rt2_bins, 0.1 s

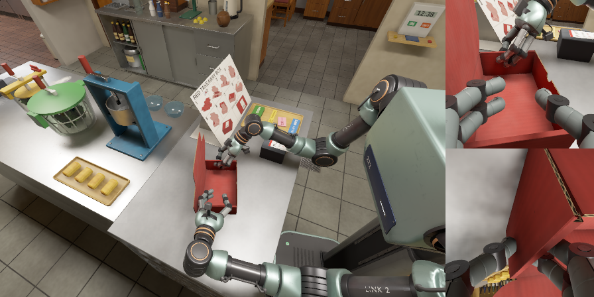R 589 -184 53, 55 34 -76, -42 90 10, 2, tips 0 -11 145, 12 10 146, -12 7 146. L 549 5 117, -1 -95 -31, -100 1 0, 30, tips 0 25 146, 12 -23 146, -12 -23 147. Base. Camera 451 344 796, 14 -63 -76, -98 -20 -1

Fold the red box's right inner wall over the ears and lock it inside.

0 122 124 128 128 128 122 255 128 128 128 128 128 128 128 128 128 128 128 128 128 128 128 194 128 128 128 128 128 128 128 128 128 128 128 128
